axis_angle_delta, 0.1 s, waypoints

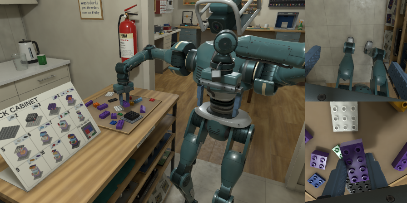R 243 -478 80, 0 -1 -100, -98 20 0, 30. L 392 140 302, 0 0 -100, 0 -100 0, 110. Base. Camera 989 372 613, -69 -58 -43, -64 77 -1

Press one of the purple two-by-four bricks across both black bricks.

right position: 0.2 5.3 0.0; rotation: 0.07 0.02 1.00 9.1; gripper: 0.1
left position: 0.0 0.0 0.0; rotation: -0.68 -0.73 0.01 0.1
base: 0.0 0.0 0.0
